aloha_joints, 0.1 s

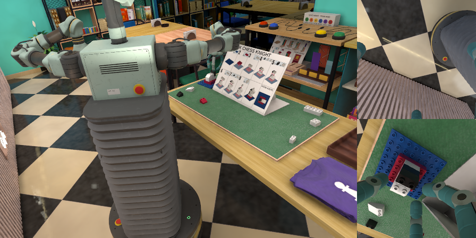R joints 82 52 -81 65 -127 114 -64, 552 -436 111, -7 9 -99, -78 -63 0, 42, tips 0 -51 146, 16 9 147, -16 8 147. L joints 91 64 -66 132 -125 138 -72, 344 294 252, 0 0 -100, 0 -100 0, 142, tips 0 82 147, 71 -41 147, -71 -41 147. Torso joints 316. Base. Camera -985 -262 702, 85 5 -52, 0 -100 -10
[1.586, 1.114, -1.151, 2.300, -2.185, 2.408, -1.252, 1.00, 0.000, 0.082, 0.147, 0.071, -0.041, 0.147, -0.071, -0.041, 0.147, 1.432, 0.909, -1.417, 1.127, -2.214, 1.981, -1.118, 0.29, 0.000, -0.051, 0.146, 0.016, 0.009, 0.147, -0.016, 0.008, 0.147, 0.316, 0.000, 0.000, 0.000]

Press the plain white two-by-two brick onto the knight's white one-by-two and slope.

[1.586, 1.115, -1.151, 2.301, -2.185, 2.408, -1.251, 1.00, 0.000, 0.082, 0.147, 0.071, -0.041, 0.147, -0.071, -0.041, 0.147, 1.475, 0.967, -1.407, 1.363, -2.222, 2.057, -0.975, 0.61, 0.000, -0.062, 0.147, 0.041, 0.023, 0.146, -0.041, 0.023, 0.147, 0.316, 0.000, 0.000, 0.000]
